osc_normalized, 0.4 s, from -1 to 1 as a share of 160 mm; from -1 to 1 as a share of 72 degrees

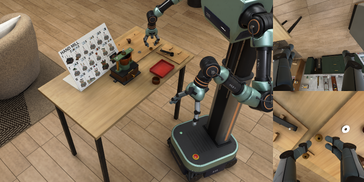R 217 -579 64, 0 0 -100, 95 -30 0, 36, tips 0 -27 145, 12 26 147, -12 26 147. L 470 332 410, 44 8 -89, -18 98 0, 126, tips 0 75 145, 12 -74 147, -12 -74 147. Base. Camera 937 993 1382, -24 -64 -73, -93 37 -2

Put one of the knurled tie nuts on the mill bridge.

[-0.008, -0.005, -0.140, 0.000, 0.000, 0.000, 0.42, 0.000, 0.000, 0.000, 0.000, 0.000, 0.000, 0.000, 0.000, 0.000, 0.000, 0.000, 0.000, 0.000, 0.000, 0.000, -1.00, 0.000, 0.000, 0.000, 0.000, 0.000, 0.000, 0.000, 0.000, 0.000, 0.000, 0.000, 0.000]
